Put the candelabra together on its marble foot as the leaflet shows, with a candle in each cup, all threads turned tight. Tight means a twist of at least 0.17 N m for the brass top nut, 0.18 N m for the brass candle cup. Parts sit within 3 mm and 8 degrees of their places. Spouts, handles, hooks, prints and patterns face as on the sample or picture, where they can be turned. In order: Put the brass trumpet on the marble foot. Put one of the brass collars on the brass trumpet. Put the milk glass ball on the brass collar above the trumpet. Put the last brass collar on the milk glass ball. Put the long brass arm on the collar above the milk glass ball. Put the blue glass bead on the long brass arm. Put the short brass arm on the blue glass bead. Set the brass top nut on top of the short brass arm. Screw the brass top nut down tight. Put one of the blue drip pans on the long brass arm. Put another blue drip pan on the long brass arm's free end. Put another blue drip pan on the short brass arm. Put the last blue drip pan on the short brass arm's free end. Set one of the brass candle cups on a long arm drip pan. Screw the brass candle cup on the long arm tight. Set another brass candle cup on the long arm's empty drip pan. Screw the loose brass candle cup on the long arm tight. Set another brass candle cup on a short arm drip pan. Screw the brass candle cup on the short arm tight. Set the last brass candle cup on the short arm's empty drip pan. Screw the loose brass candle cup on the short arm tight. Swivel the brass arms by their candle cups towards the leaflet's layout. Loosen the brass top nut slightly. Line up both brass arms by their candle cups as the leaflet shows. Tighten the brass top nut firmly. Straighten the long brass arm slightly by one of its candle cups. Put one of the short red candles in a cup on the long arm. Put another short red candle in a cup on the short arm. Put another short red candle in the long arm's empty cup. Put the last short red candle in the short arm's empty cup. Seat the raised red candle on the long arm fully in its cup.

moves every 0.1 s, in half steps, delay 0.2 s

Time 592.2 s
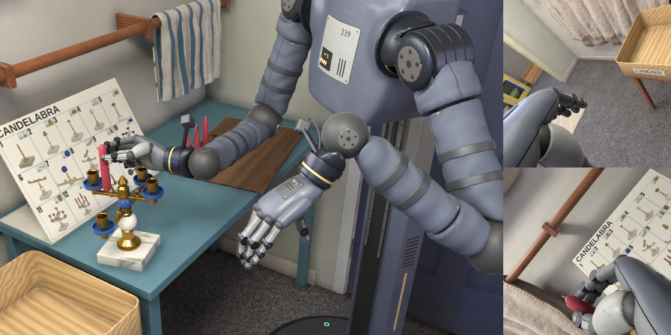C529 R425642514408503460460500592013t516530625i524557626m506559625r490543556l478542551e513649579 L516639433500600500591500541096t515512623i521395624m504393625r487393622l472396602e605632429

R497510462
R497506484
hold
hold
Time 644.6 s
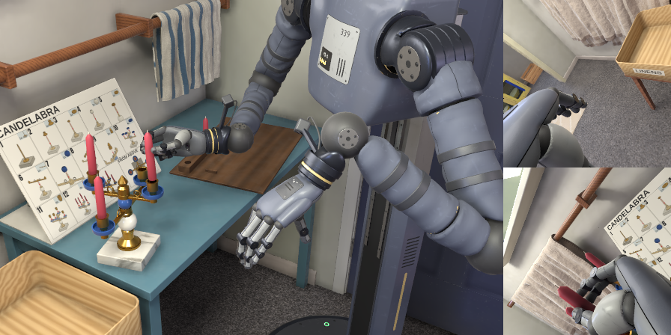C529 R449639520445498417417497555012t519533624i524561626m507560625r490543556l478542551e514638622 L515639433500600500591500541096t515512623i521395624m504393625r487393622l472396602e605632429

R504480496500532500500m500493497
R504478494500536500500t501515495i499492497
R504478494500536500500m500494497
R504480494500532500500e516524429
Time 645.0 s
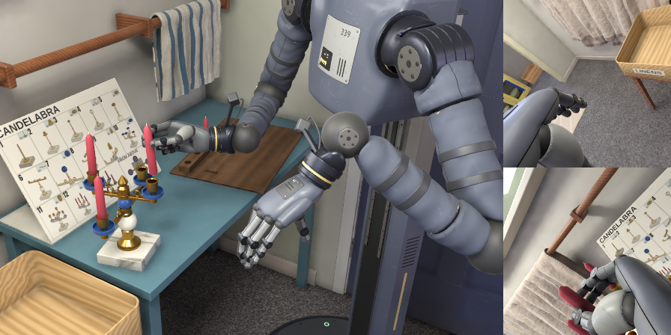C529 R450635520430499428428497570013t518533624i524561626m506560625r490543556l478542551e519644613 L516639433500600500591500541096t515512623i521395624m504393625r487393622l472396602e605632429

R504484496500526500500t500514495e509516442
R502488496500518500500i498492498e505510458
R500494498500510500500
R500498500t501514496
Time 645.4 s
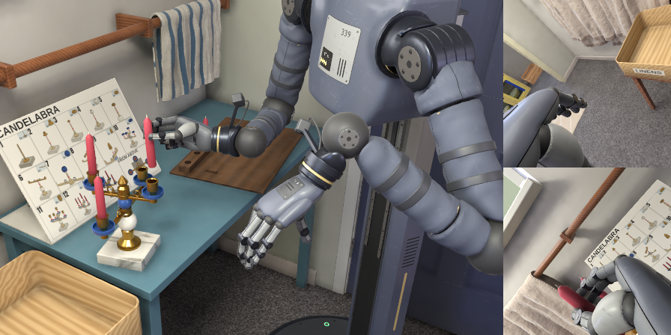C529 R450631520415499447447497585013t519533624i524561625m506561625r490543556l478542551e523650598 L516639433500600500591500541096t515512623i521395624m504393625r487393622l472396602e605632429

R500500502500502500500
hold
R500500500
R498502506
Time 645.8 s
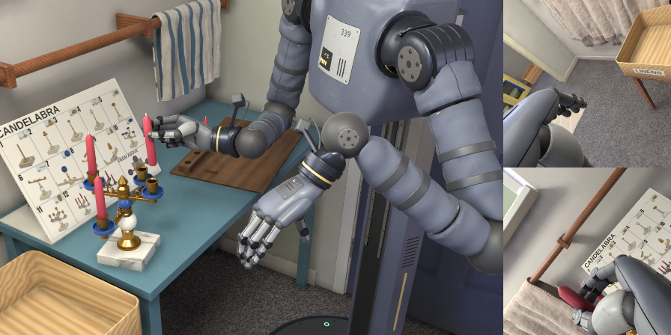C529 R450630520413499451452497587013t519533624i524562626m506560625r490543556l478542551e524651594 L516639433500600500591500541096t515512623i521395624m504393625r487393622l472396602e605632429

R493504515500502502500
R487510533502506504500
R482518553504512504500
R477522564504514504500
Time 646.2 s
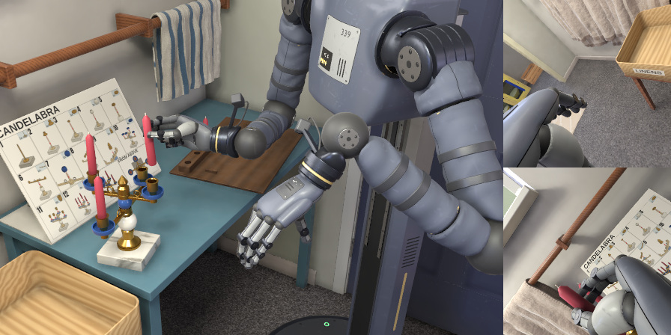C529 R449631521412499452452497588013t519533624i524562626m506560625r490543556l478542551e524650596 L516639433500600500591500541096t515512623i521395624m504393625r487393622l472396602e605632429

R473524568504514504500
R473526568504514502500e495486540
R475526568504514502500e493486538
R477534562504514504500
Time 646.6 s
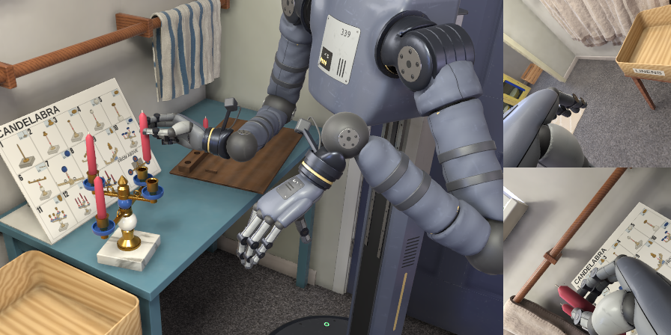C529 R444635535408497461461493592013t519533624i524562626m506560625r490543556l478542551e524649603 L516639433500600500591500541096t515512623i521395624m504393625r487393622l472396602e605632429

R482548547504510502500
R488548529502506502500m500495498
R495540514502504500500
R500526502
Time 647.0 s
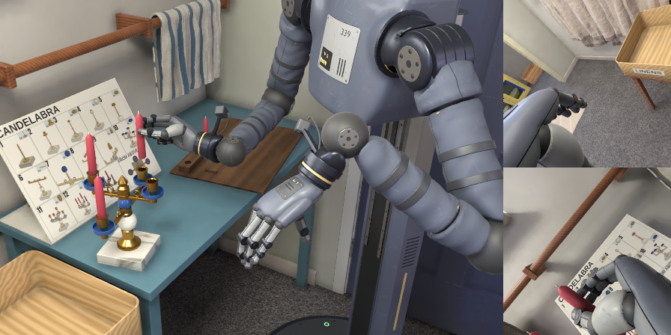C529 R439642547405495469469490595013t519533624i524562626m506561625r490543556l478542551e524646610 L516639433500600500591500541096t515512623i521395624m504393625r487393622l472396602e605632429

hold
hold
hold
R500504500
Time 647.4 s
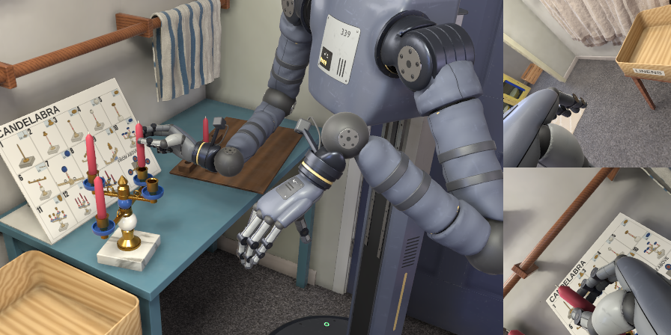C529 R438649550405495471471488595013t519533624i524562626m506561625r490543556l478542551e524647609 L516639433500600500591500541096t515512623i521395624m504393625r487393622l472396602e605632429

R500508498
R500512498
R500512498
R500512500
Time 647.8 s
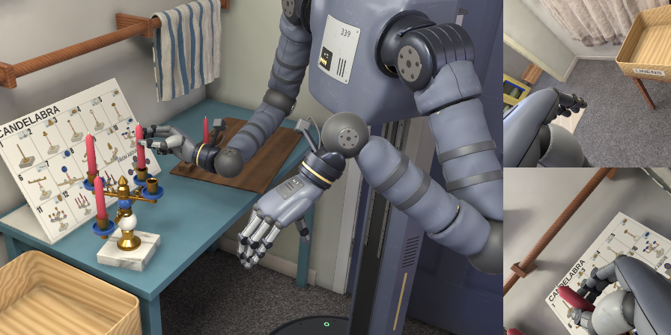C529 R438650550404496471471488595013t519533624i524562626m506561625r490543556l478542551e524647609 L516639433500600500591500541096t515512623i521395624m504393625r487393622l472396602e605632429

R500512500
R502510500i499493498
R502510500
R500510500
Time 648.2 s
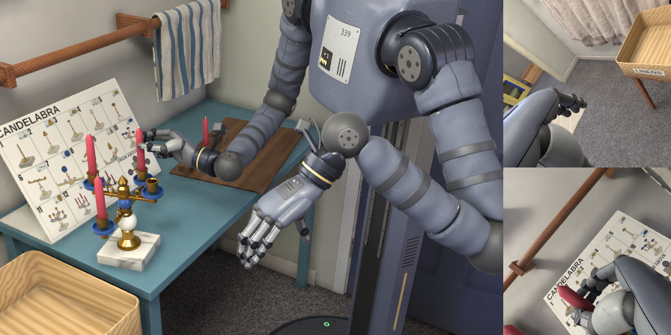C529 R438652550405495471471488595013t519533624i524562626m506561625r490543556l478542551e525647608 L516639433500600500591500541096t515512623i521395624m504393625r487393622l472396602e605632429

hold
hold
Rt499516494i499490497m499492497
Rt500524490i498486495m499488495l500500501
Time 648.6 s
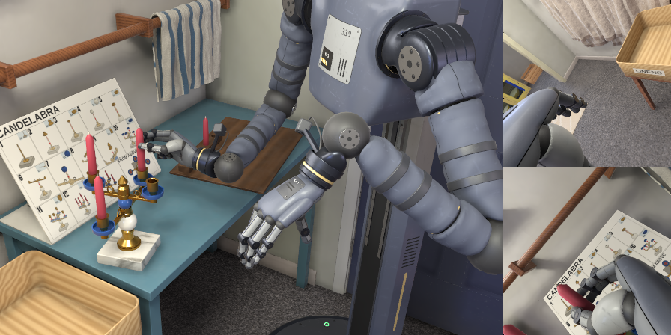C529 R438653550405495471471488595013t520534624i524563626m507561626r490543556l478542551e525647608 L516639433500600500591500541096t515512623i521395624m504393625r487393622l472396602e605632429

R500510500t500525490m499487495
R500512500i497485495
R500512500
R500514500
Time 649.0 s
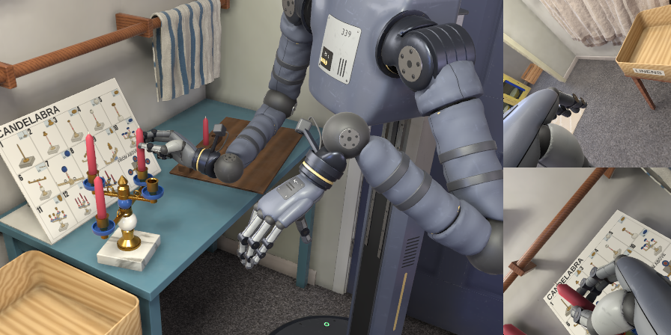C529 R438653550405495471472488595012t521535624i525563626m507561626r490543556l478542551e525647608 L516639433500600500591500541096t515512623i521395624m504393625r487393622l472396602e605632429

hold
hold
R500514500
R500516500
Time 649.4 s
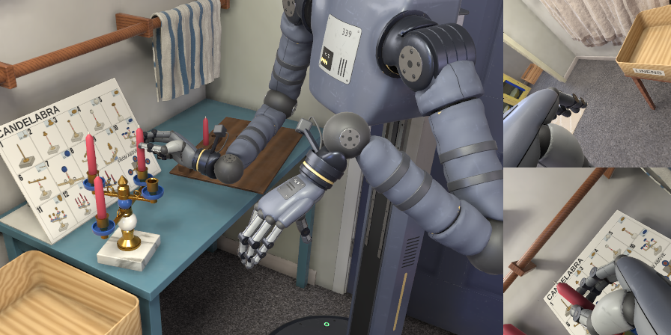C529 R438653550405494471472488595012t522535624i526563626m507561626r490543556l478542551e525647608 L516639433500600500591500541096t515512623i521395624m504393625r487393622l472396602e605632429

R500518500t497523490m499486493l500500499
R500520500
hold
hold
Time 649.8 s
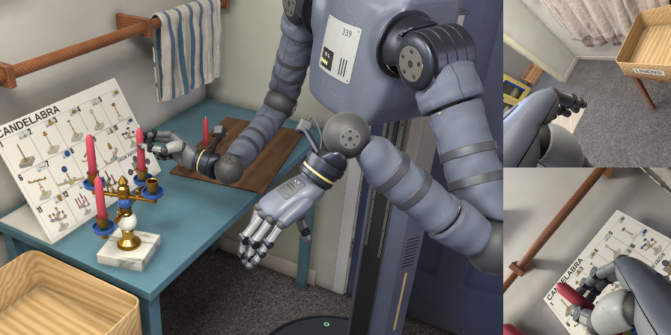C529 R438653550405494471472488595012t523536624i526563627m507562626r490543556l478542551e525647608 L516639433500600500591500541096t515512623i521395624m504393625r487393622l472396602e605632429

R498512500e496498504
R498504500
R498500500
R500496500
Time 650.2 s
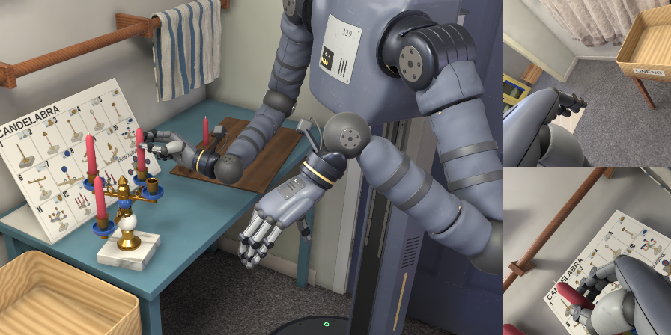C529 R438653550405494471472488595012t523536624i526564627m507562626r490543556l478542551e524647608 L516639433500600500591500541096t515512623i521395624m504393625r487393622l472396602e605632429

hold
hold
Rt498518493i497488496m499490495
Rt499506498i499496499m500496499
Rt500499500i500501500m500501500
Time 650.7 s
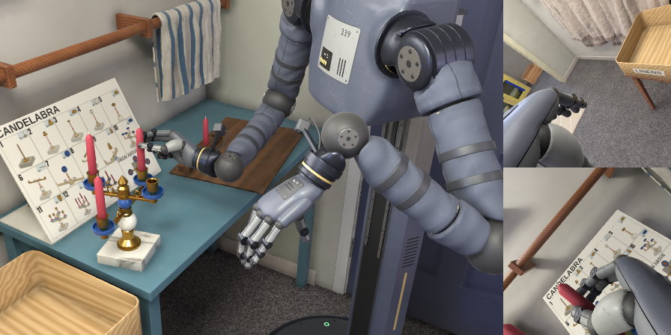C529 R438653550405496471471488595012t521535624i525563626m507561626r490543556l478542551e524647608 L516639433500600500591500541096t515512623i521395624m504393625r487393622l472396602e605632429

Rt500498500i501503500m500502500
Rt500498500i500504500m500503500
Rt500497500i500504500m500504500
Rt497495500i499503499m500504499r500498503l501498504
Rt496496500i499500499m500502499r500499503l500499503
Rt496498500r500498507l501498505
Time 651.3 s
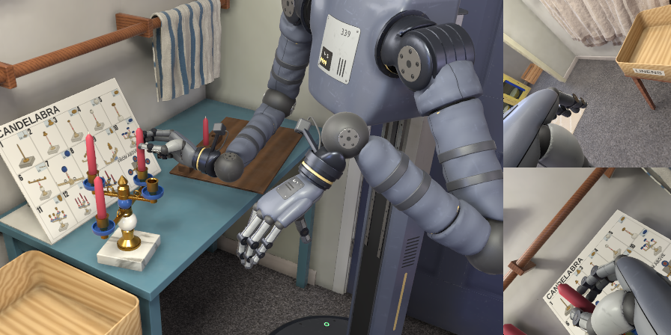C529 R438653550405496471471488595020t521531624i525567626m507565626r490543556l478542551e524647608 L516639433500600500591500541096t515512623i521395624m504393625r487393622l472396602e605632429

Rt497499500r500500504
Ri500499500r500500504
Rr500500502l500500502
Rr500500502
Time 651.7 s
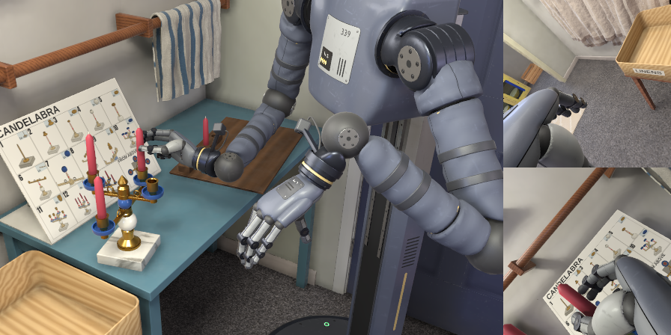C529 R438653550405496471471488595024t517528624i524567625m506567625r490541561l478540555e524647608 L516639433500600500591500541096t515512623i521395624m504393625r487393622l472396602e605632429

Rl500500502
Rr500499501
Rr500499501l501500502
Rr500499501
Rt499495500i500504500m500504500
R510500503i500505500
R523500508m500504500
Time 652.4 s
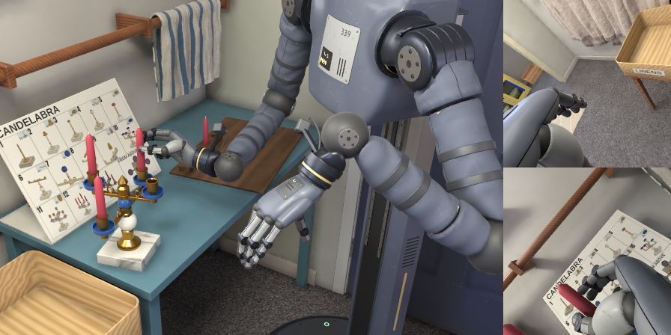C529 R438653550404496471471488595024t516527624i524567625m506567625r490540565l479539559e524647608 L516639433500600500591500541096t515512623i521395624m504393625r487393622l472396602e605632429

R541502515
R552504528
R558512557498498500500e534476559
R562522583e534460581
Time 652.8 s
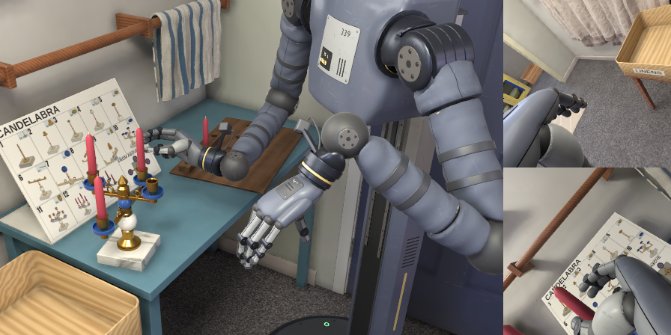C529 R443653551405496471471488595034t515523624i524571625m507571625r490540566l479539560e527646611 L516639433500600500591500541096t515512623i521395624m504393625r487393622l472396602e605632429

R558530605498498498500e533448591
R551536614496496498500e529440591
R545538620496496498500e520434582
R541538620498498498500e512432571
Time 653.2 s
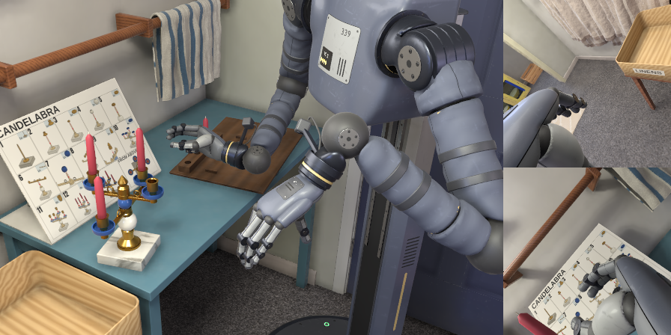C529 R456658568405497469470490595034t515523624i524572626m507572625r490540566l479539560e535638627 L516639433500600500591500541096t515512623i521395624m504393625r487393622l472396602e605632429

R539540621498498496500e507434561
R537540621496498496500e504440552
R535540621496498496500
R533540621498498498500
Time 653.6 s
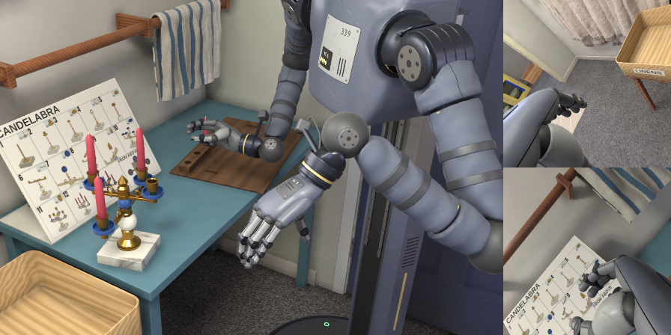C529 R466666595406498466466492594034t515523624i524572626m507572625r490540566l479539560e538623644 L516639433500600500591500541096t515512623i521395624m504393625r487393622l472396602e605632429

R532540623498498498500
R532540623496498496500
R530540623496496496500
R529542623498496496500e500494502
